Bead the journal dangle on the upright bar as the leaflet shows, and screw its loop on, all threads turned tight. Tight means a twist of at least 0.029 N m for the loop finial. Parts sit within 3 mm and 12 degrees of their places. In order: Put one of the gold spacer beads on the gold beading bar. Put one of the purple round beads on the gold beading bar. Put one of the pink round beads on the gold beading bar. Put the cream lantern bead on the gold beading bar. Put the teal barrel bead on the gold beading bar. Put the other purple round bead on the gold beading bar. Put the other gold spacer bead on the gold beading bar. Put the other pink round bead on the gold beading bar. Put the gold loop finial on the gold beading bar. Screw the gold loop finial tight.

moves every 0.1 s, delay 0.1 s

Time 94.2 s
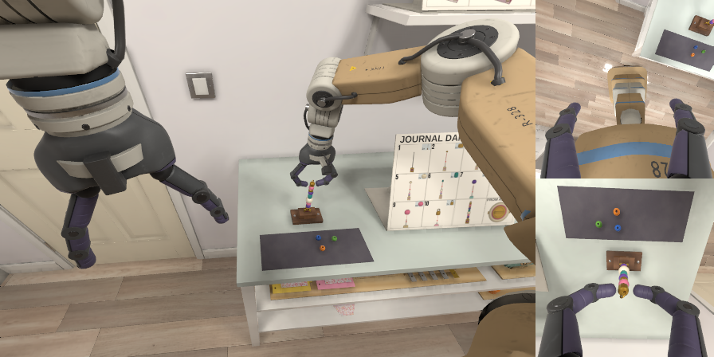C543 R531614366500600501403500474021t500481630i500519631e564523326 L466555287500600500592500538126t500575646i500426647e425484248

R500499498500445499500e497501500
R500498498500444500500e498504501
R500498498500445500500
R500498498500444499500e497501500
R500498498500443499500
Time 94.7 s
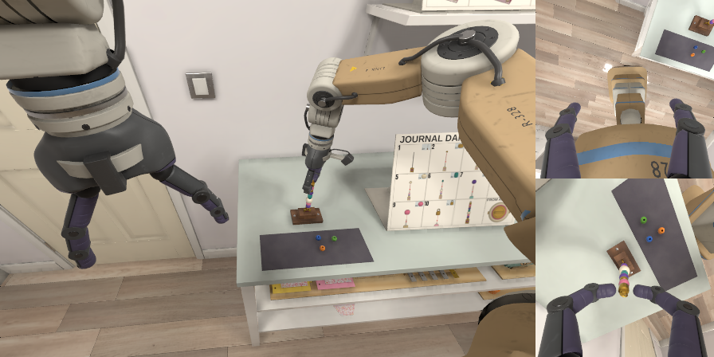C543 R531614366500600500472500404021t500481630i500519631e564523326 L466555287500600500592500538126t500575646i500426647e425484248

R500498498500445500500e497503501
R500498498501445500500
R501499498501445500500e499503501
R500498498500445499500
R500498499500445499500e495504501
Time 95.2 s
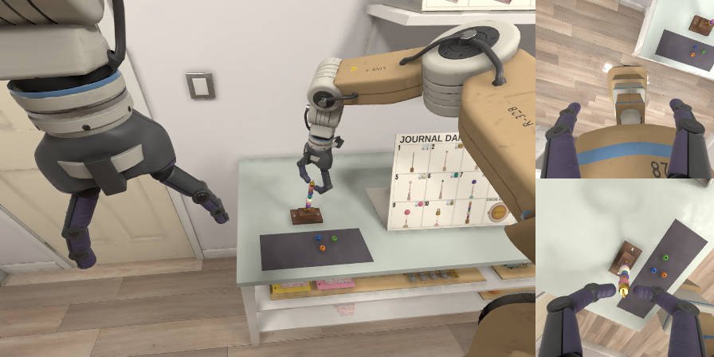C543 R532615366500600500567500426021t500481630i500519631e564523326 L466556287500600500592500538126t500575646i500426647e425484248

R500498499500444500500
R500499498500446500500e499501500
R500498498500444500500e498504501
R500498499500444500500
R499499499500445500500t500506500i500495500
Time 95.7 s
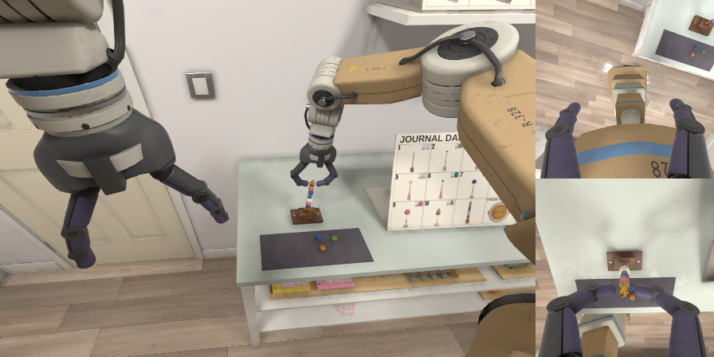C543 R532614366500600500598500520021t500481630i500519631e564523326 L466555287500600500592500538126t500575646i500426647e425484248

R499498498501445499500
R499498498501450500500i500495500
R500498499500473500500t500503500i500495500
R500498499500491500500t500499500i500498500
Rt500499499i500497498
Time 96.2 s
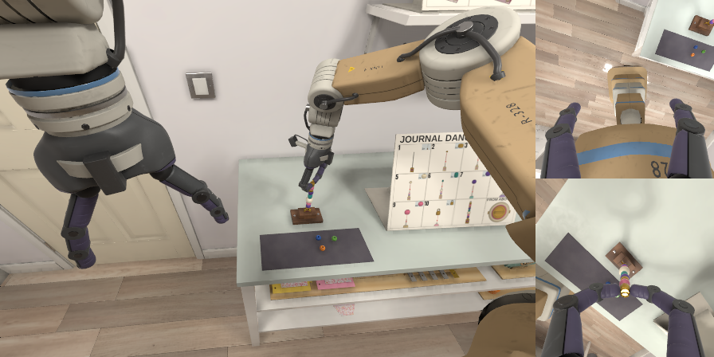C543 R532614367500600501565499576011t500486630i500513631e563520326 L466555287500600500592500538126t500575646i500426647e425484248

Rt500501498i500495497
Rt500504497i500493495
Ri500494497
R499498498500507500500t500505498i500493497
R500498498500527500500
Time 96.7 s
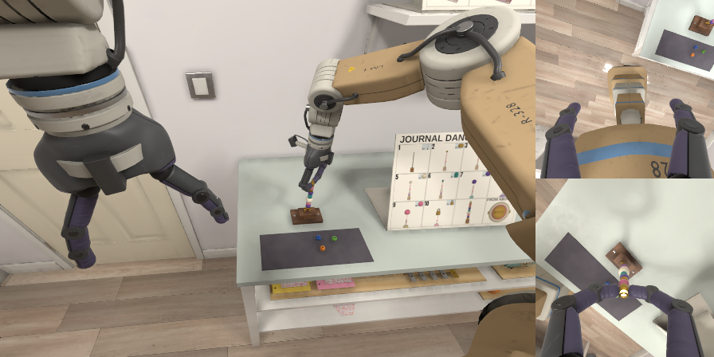C543 R532614366500600501568500574009t500486629i500511630e563520326 L466555287500600500592500538126t500575646i500426647e425484248

R500498498500547500500
R500498498500555500500t500505498
R500499498500555500500
R499499498501555500500
R499498498500555500500
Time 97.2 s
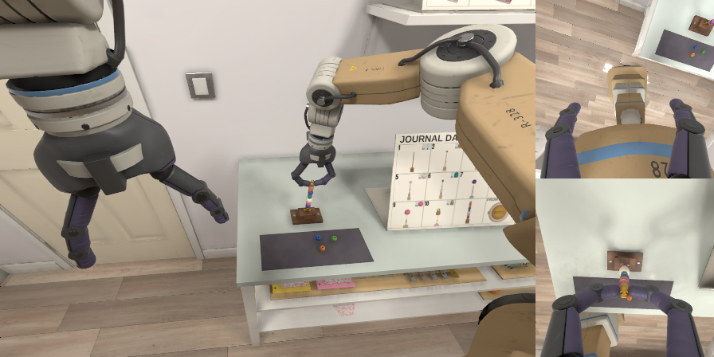C543 R532614366500600501599500488009t500487629i500512630e565525327 L466555287500600500592500538126t500575646i500426647e425484248

R500498497500556500500
R500499498500555500500e498505501
R499499498500555500500e496500500
R498498498500556500500
R499498498501555500500e498500500
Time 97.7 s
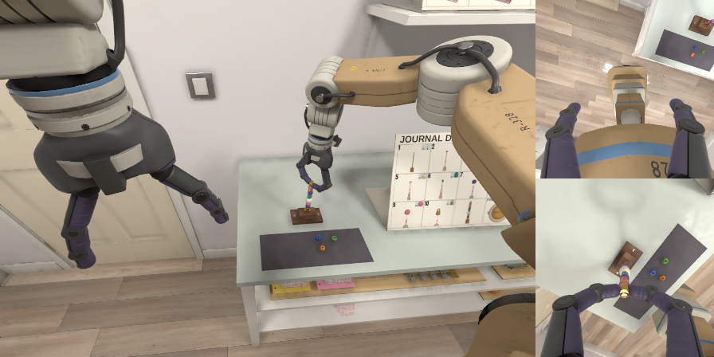C543 R531614366500600500540500408009t500487629i500512630e565528327 L466555287500600500592500538126t500575646i500426647e425484248

R500498498501555500500
R500498498500555501500e497503501
R500499499500556501500e496499500
R499499499500556500500
R499498498500555500500e497501500
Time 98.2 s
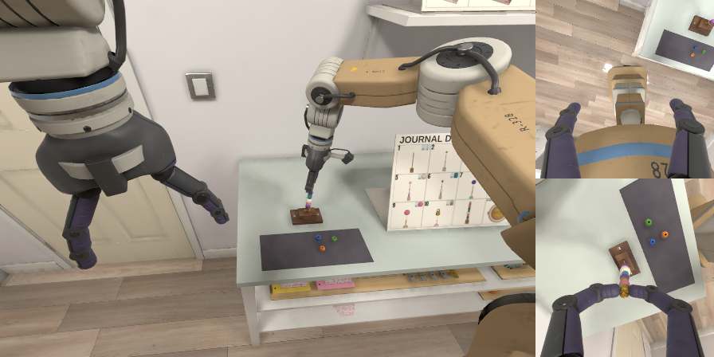C543 R531615367500600501443501418009t500487629i500512630e565528327 L466555287500600500592500538126t500575646i500426647e425484248

R500498498500556501500
R500499498500555501500e498500500
R500499498500555500500
R499498498500556500500e496500500
R500499498500556500500e497499500
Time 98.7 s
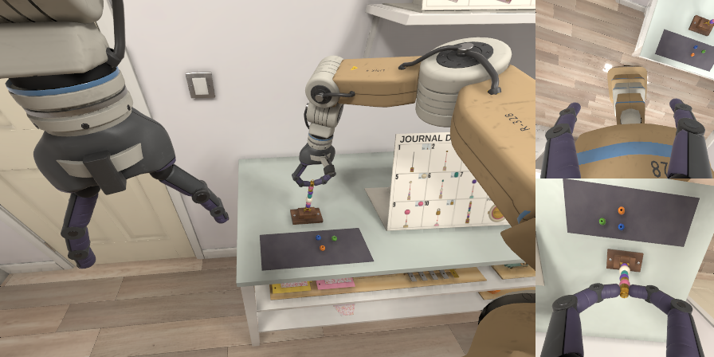C543 R531614366500600501400500508009t500487629i500512630e565528327 L466555287500600500592500538126t500575646i500426647e425484248

R500498498500555500500
R500499498500556500500e498501500
R500499498500556501500e497499500
R500498498500555501500e498499500
R500499498500556500500t500503499i500495498
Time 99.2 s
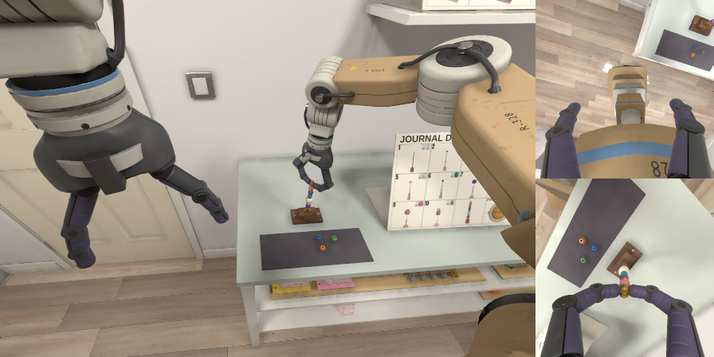C543 R531615367500600500455500589009t500487629i500512630e565527327 L466555287500600500592500538126t500575646i500426647e425484248

R500499498500555500500t500501500i500499500e498506501
R500498498500548500500t500498500i500501500
R500498498501529500500t500496500i500504500
Rt500495500i500505499
R500499498500501500500i500504500
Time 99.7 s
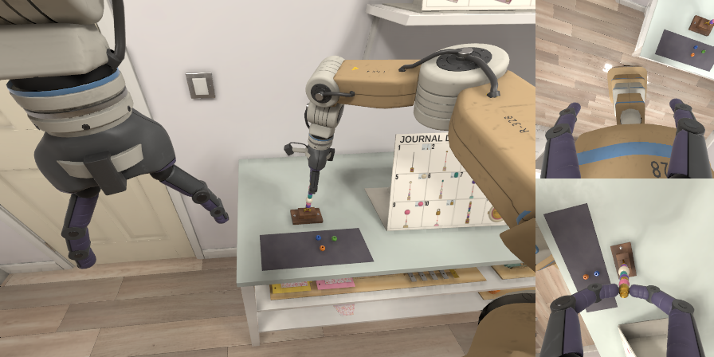C543 R532615366500600501519499598015t500483630i500515630e566529327 L466555287500600500592500538126t500575646i500426647e425484248

Ri500503500
hold
R499498498500493500500i500502500
R499498498500472500500
R499498498500453500500
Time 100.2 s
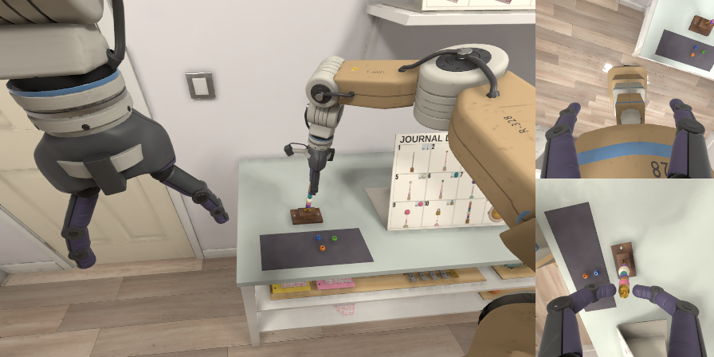C543 R532615366500600500502500600021t500481630i500518630e565529327 L466555287500600500592500538126t500575646i500426647e425484248

R499498498500446500500e494492499
R499498498500444500500
R499498498501445500500
R499498498501445500500
R500498497500444499500
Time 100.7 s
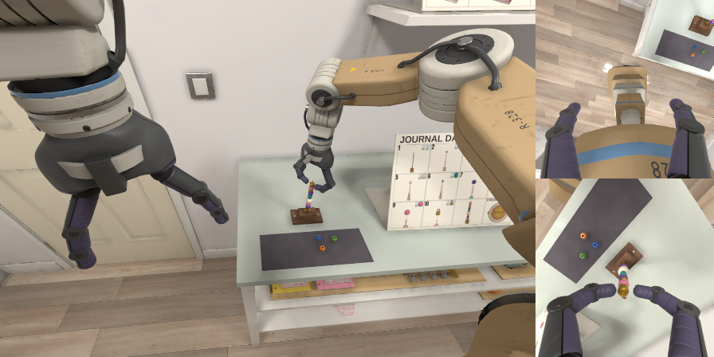C543 R531615366500600501416499554021t500481630i500519630e564525327 L466556287500600500592500538126t500575646i500426647e425484248

R500498498500444499500e495500500
R499498498500445500500
R500498497500445500500e499501500
R500498497500444499500e497504501
R500499498500443499500
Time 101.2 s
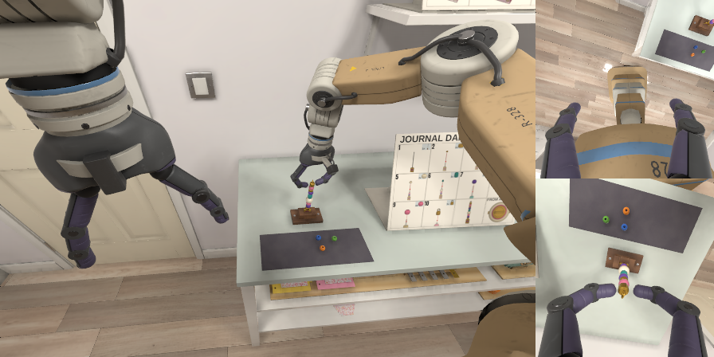C543 R531615366500600500411500455021t500481630i500519630e564524327 L466555287500600500592500538126t500575646i500426647e425484248

R499498498500445500500e496499500
R499498498500445500500e498501500
R501498498501445499500e499504501
R501498498501445499500
R500498498500445500500e498500500
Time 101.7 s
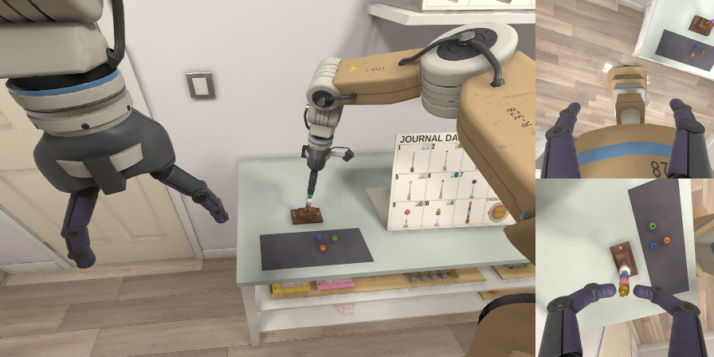C543 R532615366500600501492501400021t500481630i500519630e564524326 L466555287500600500592500538126t500575646i500426647e425484248

R499498498500444500500e497503501
R500499498500444499500
R500499499500445499500e497501500
R500498499500444500500
R500498498500445500500e499501500
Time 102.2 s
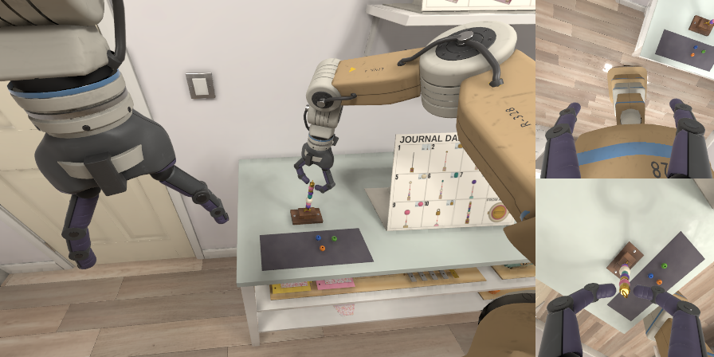C543 R532615366500600500581500442021t500481630i500519630e564523326 L466555287500600500592500538126t500575646i500426647e425484248

R500498498500444500500e498504501
R500498499500444500500
R499498499500445500500e496500500
R499498499501444499500t500505500i500495500
R500498499501445499500
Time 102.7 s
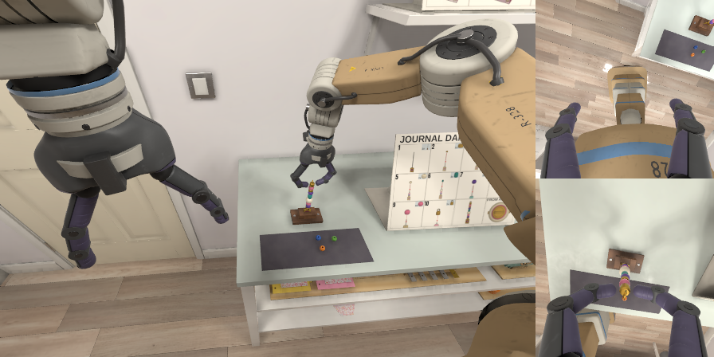C543 R532615366500600500592500540020t500482630i500518630e564523326 L466555287500600500592500538126t500575646i500426647e425484248

R499498498500451500500t500505500
R499498498500471500500t500503500i500495500
R500498499500491500500t500502500i500495500
Rt500498500i500499500
Rt500500499i500497498
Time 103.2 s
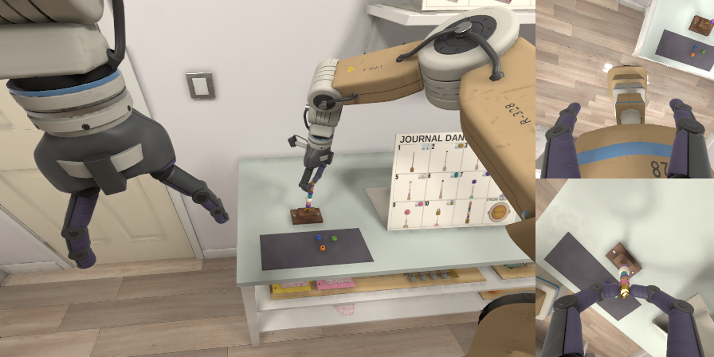C543 R532614367500600500564500577011t500486630i500513631e563520326 L466555287500600500592500538126t500575646i500426647e425484248

Rt500503497i500495496
Rt500505497i500494496
R499498498500507500500
R499498498500527500500t500505498i500493497
R500498498500546500500
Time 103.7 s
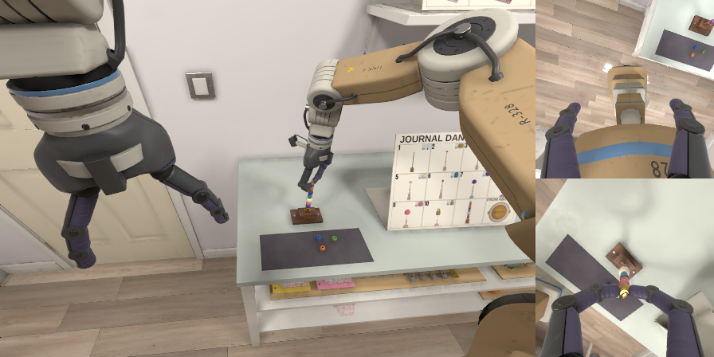C543 R532615366500600500576500564009t500486629i500512629e563521326 L466555287500600500592500538126t500575646i500426647e425484248

R500498498501555500500
R500499498501556500500
R500498498500556500500
R500498498500555500500
R499498497500557500500
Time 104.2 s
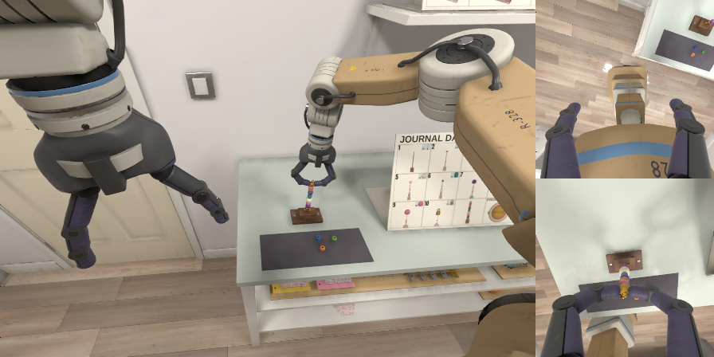C543 R532615366500600500595500468009t500487629i500512630e565527327 L466555287500600500592500538126t500575646i500426647e425484248

R499498498500555501500e498505501
R499499498500556500500e497500500
R499498498500556500500e496499500
R499498498501556500500
R500499498500555500500e498500500
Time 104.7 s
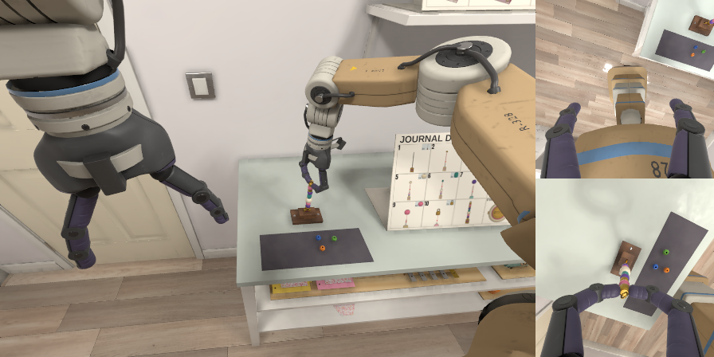C543 R531615366500600501522501402009t500487629i500512630e565528327 L466556287500600500592500538126t500575646i500426647e425484248

R500499498500556500500
R499498498500556500500e496500500
R500498498500555501500e497499500
R499498498500555501500
R500499498500555500500e496501500
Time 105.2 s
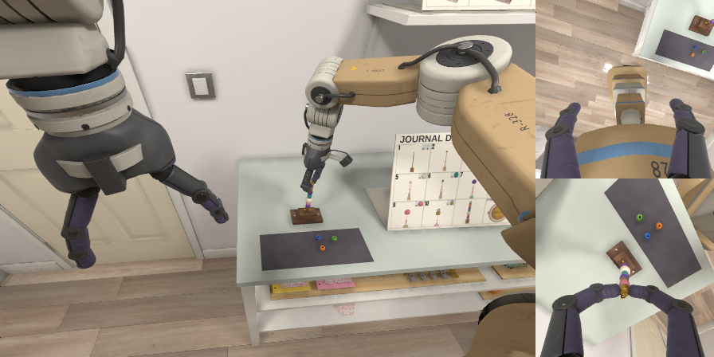C543 R531615366500600500427500431009t500487629i500512630e565528327 L466555287500600500592500538126t500575646i500426647e425484248

R500499498500556500500
R500498499500556500500e497500500
R500498499500556500500
R499498498500555500500e497500500
R500499498500555500500e498499500
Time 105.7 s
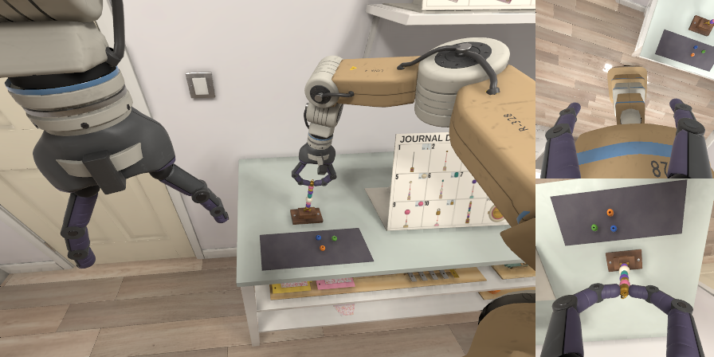C543 R531615366500600500404500528009t500487629i500512630e565528327 L466555287500600500592500538126t500575646i500426647e425484248

R500498498501555500500
R500498498500556500500e499501500
R500499498500555501500
R499498498500555501500t500503499i500495498e499500500
R500498498500555500500t500501500i500499500
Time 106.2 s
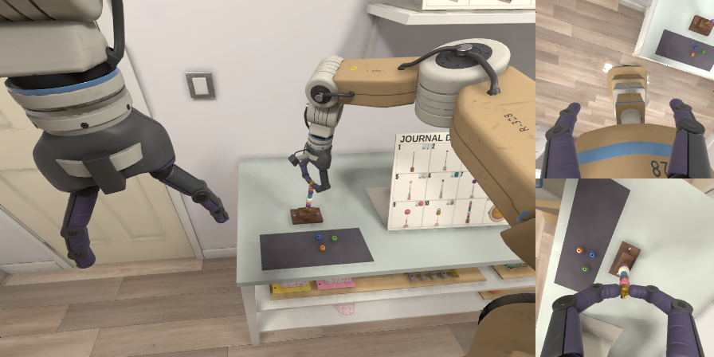C543 R532615367500600500474500596009t500487629i500512630e565528327 L466555287500600500592500538126t500575646i500426647e425484248

R500498498500549500500t500498500i500501500
R500499498500529500500t500496500i500504500
R500499498t500495500i500504500
Ri500504500
Ri500503500
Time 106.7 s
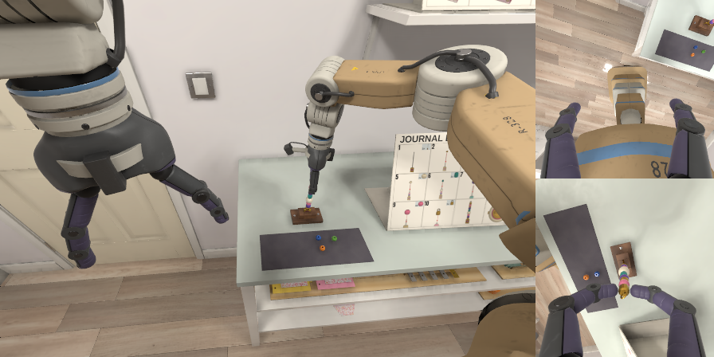C543 R532615367500600500519500598018t500482630i500516630e565530328 L466555287500600500592500538126t500575646i500426647e425484248

R499498498501493500500i500502500
R499498498501473500500
R500498498500454500500i500501500
R499498498500446499500e493492499
R499498498500444499500
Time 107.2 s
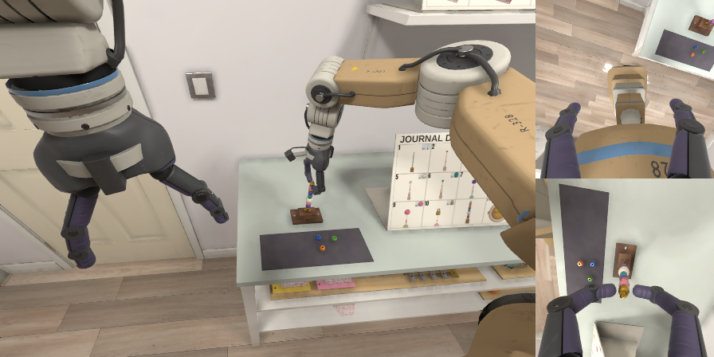C543 R531615367500600501463499593021t500481630i500518630e565527327 L466555287500600500592500538126t500575646i500426647e425484248

R499498498500444500500
R500499498500445500500
R500498498500445500500
R500498497500445499500e495499500
R500498498500444499500
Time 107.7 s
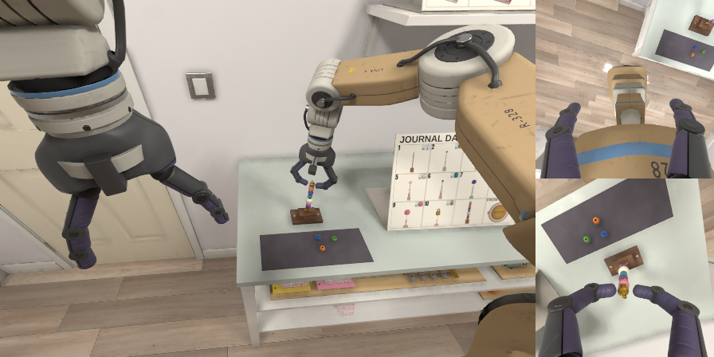C543 R531615366500600501401500517021t500481630i500518630e564524327 L466556287500600500592500538126t500575646i500426647e425484249

R499499498500444500500e497501500
R499498498500445500500e500502500
R501498497500445499500
R500498497500444499500e497500500
R499498498500444500500e498504501
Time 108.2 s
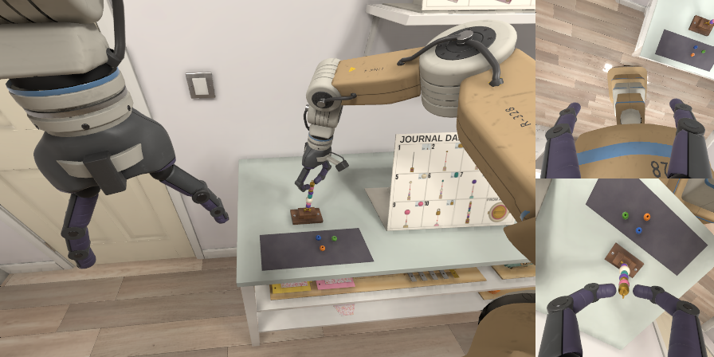C543 R531615366500600500436501424021t500481630i500518630e564523326 L466555287500600500592500538126t500575646i500426647e425484248

R500498498500445500500
R500498498500444500500e498500500
R500498498501445499500e498504501
R501499498501444499500
R500499498500445500500e497500500
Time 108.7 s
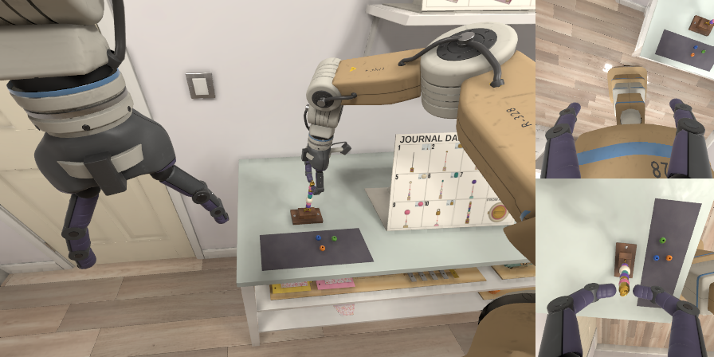C543 R532615366500600501532501405021t500481630i500518630e564524326 L466556287500600500592500538126t500575646i500426647e425484248

R499498499500445500500e498501500
R500498499500444499500e496504501
R500498499500444499500
R500498498500445500500e498500500
R500498498500444500500e499501500
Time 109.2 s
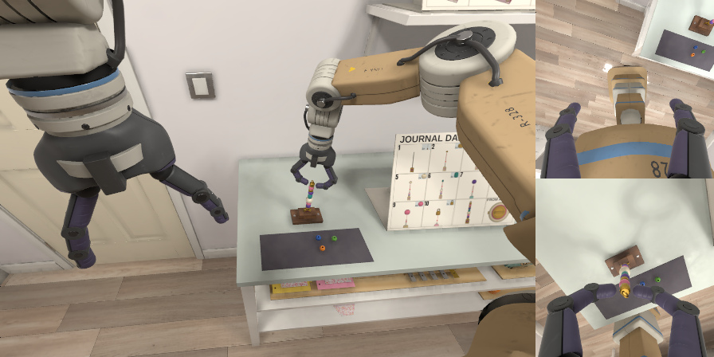C543 R532615366500600500598500479021t500481630i500518630e564523326 L466555287500600500592500538126t500575646i500426647e425484248

R500498499500445500500e498504501
R499498499500445500500t500505500i500495500
R499498499500444500500
R499498498501452499500
R500498498501472500500t500503500i500495500
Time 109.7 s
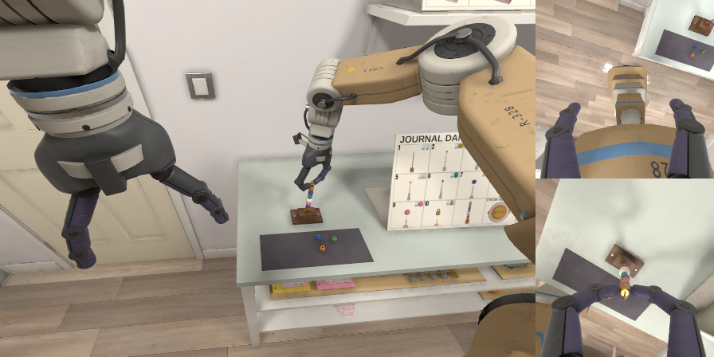C543 R531615366500600501571499570012t500485630i500514630e563522326 L466556287500600500592500538126t500575646i500426647e425484248

R500498498500491500500i500495500
Rt500499500i500499500
Rt500503497i500493495
Rt500507495i500488492
Rt500510494i500485490
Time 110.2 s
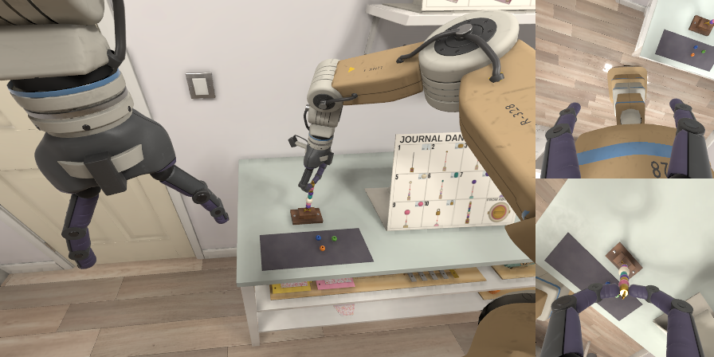C543 R532615366500600500565500576009t500486629i500511629e563521326 L466556287500600500592500538126t500575646i500426647e425484248

Rt500509495i500487492
Rt500510495i500485492
R500498498500514500500
R500498498500534500500
R500499498500548500500i500484491
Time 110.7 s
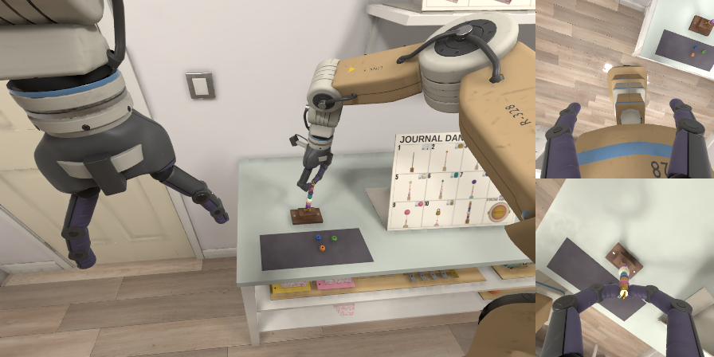C543 R532615366500600501581499558008t500487629i500511630e563522326 L466555287500600500592500538126t500575646i500426647e425484248

R500499498500552500500
R500498498500553500500
R500499497500553501500
R500499497500553501500
R500499497500552500500e498505501
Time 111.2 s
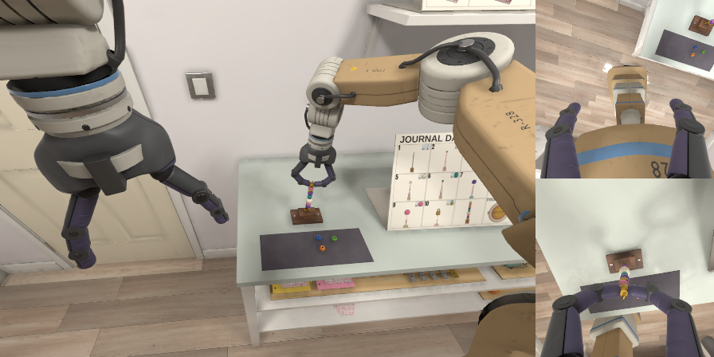C543 R532615366500600500594501466008t500487629i500511630e566527327 L466555287500600500592500538126t500575646i500426647e425484249

R499499498500552500500
R499499498500552500500e496500500
R499499498500552500500
R499499498500553500500e497500500
R499499498500551500500
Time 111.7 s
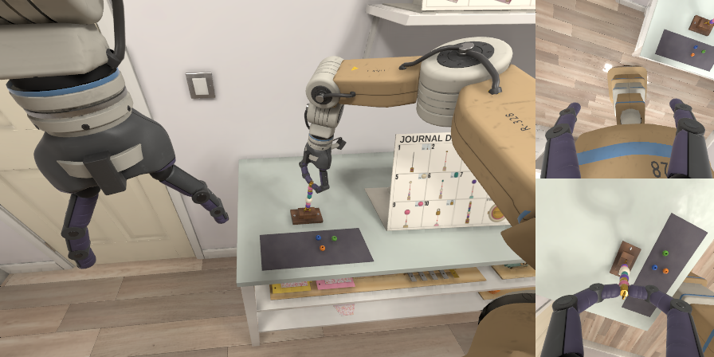C543 R532615366500600500525500403008t500487629i500511630e565528327 L466555287500600500592500538126t500575646i500426647e425484249

R499499498501553500500e498500500
R499499498501552500500e497499500
R499499498500553500500
R499499498500552501500e497501500
R499499499500553501500
